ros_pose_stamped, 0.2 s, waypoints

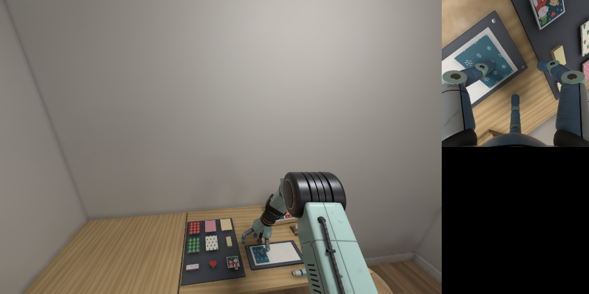R 511 -180 36, 16 28 -95, 96 20 22, 84, tips 0 -50 146, 43 25 147, -44 25 146. Base. Camera 57 175 739, 87 -35 -34, -37 -93 0
pose: {position: {x: 0.5113, y: -0.1797, z: 0.0355}, orientation: {x: -0.612, y: -0.774, z: -0.159, w: 0.024}}
gripper: {position: 0.0841}
thumb: {thumb_x: 0.0000, thumb_y: -0.0499, thumb_z: 0.1463}
index: {index_x: 0.0431, index_y: 0.0249, index_z: 0.1466}
middle: {middle_x: -0.0436, middle_y: 0.0253, middle_z: 0.1462}
base: {forward: 0.0000, left: 0.0000, turn_left: 0.000}

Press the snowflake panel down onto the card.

pose: {position: {x: 0.5142, y: -0.1771, z: 0.0400}, orientation: {x: -0.623, y: -0.765, z: -0.162, w: 0.018}}
gripper: {position: 0.0743}
thumb: {thumb_x: 0.0000, thumb_y: -0.0449, thumb_z: 0.1463}
index: {index_x: 0.0391, index_y: 0.0219, index_z: 0.1466}
middle: {middle_x: -0.0386, middle_y: 0.0223, middle_z: 0.1462}
base: {forward: -0.0002, left: -0.0001, turn_left: 0.000}
